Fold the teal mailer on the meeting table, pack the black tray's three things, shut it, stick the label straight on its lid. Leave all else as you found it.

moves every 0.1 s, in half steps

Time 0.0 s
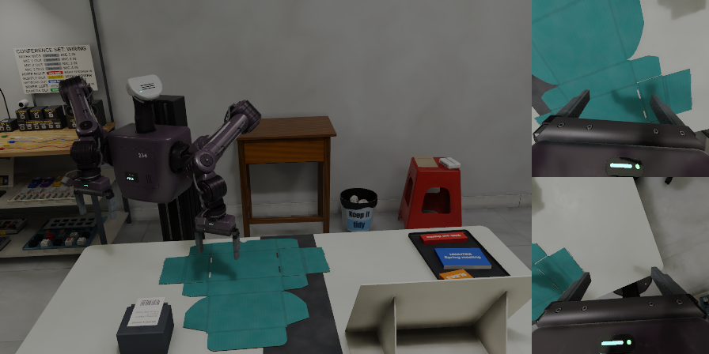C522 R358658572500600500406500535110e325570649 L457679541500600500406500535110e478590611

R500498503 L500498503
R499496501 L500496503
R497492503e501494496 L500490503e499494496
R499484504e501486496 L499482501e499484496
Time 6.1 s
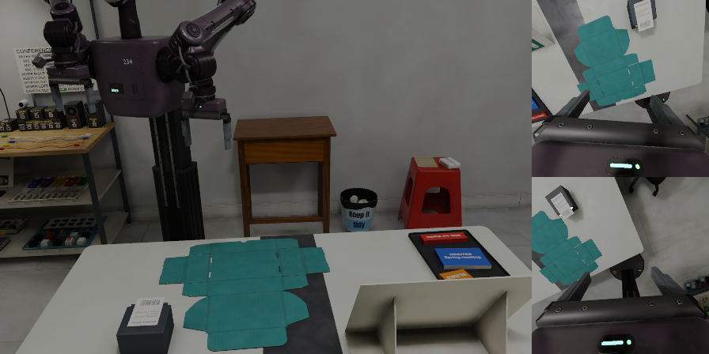C522 R358571571500600500406500535110e325484649 L457592541500600500406500535110e478504612

hold
hold
hold
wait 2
B500502501
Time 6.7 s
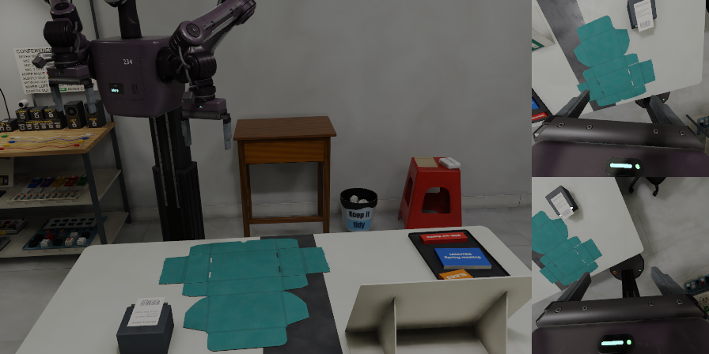C522 R358571571500600500406500535110e325484649 L457592541500600500406500535110e478504612

B500506505
B499513510
B499521515
B498528519
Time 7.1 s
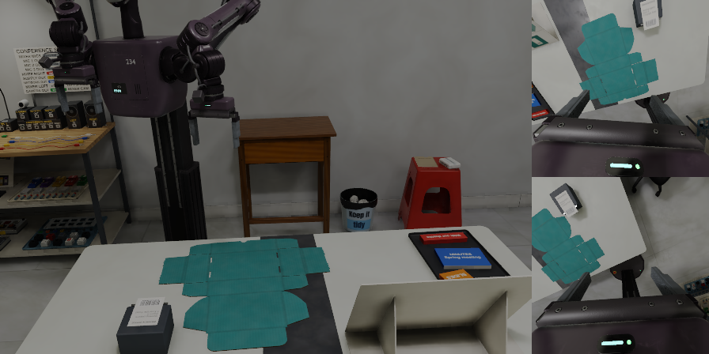C522 R365571569500600500405500532110e332484646 L465592541500600500405500532110e485504613

B498533524
B497538528
B497543531
B496547533
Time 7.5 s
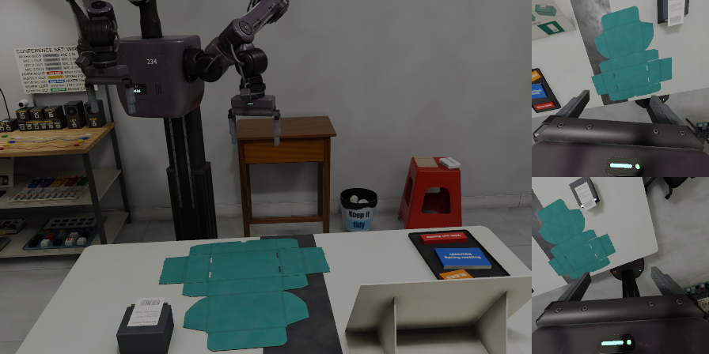C522 R392572564500600500403500524110e351484637 L493593544500600501403500524110e507504617

B496549535
B496551537
B495552538
B495552538
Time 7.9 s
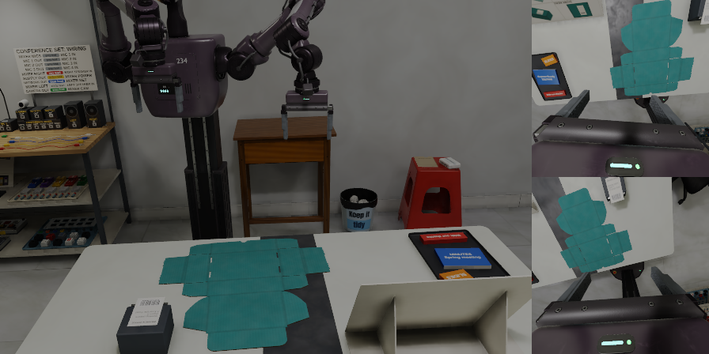C522 R427572560500600500401500513110e378484629 L530593552500600501401500513110e535504626

B496550537
B496549535
B496546533
B497542530
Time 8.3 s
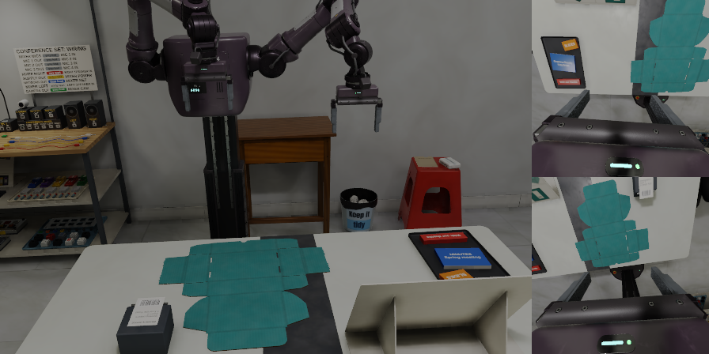C522 R461571560500600500400500502110e404484623 L565592564500600500400500502110e561504638

B498537527
B498532523
B498525519
B499519514
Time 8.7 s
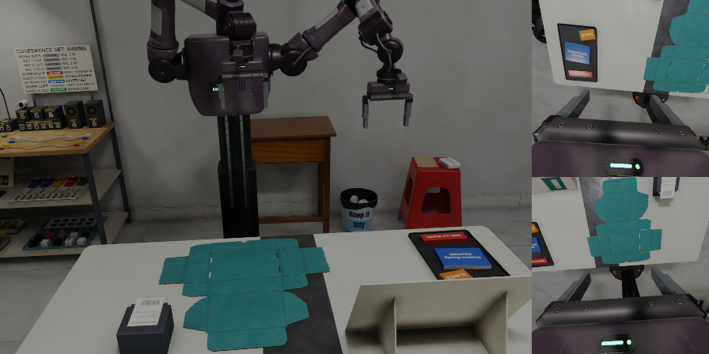C522 R484572562499600500400500494110e422484621 L587593574499600500400500494110e577504647

B499513509
B500506504
L496498502
hold
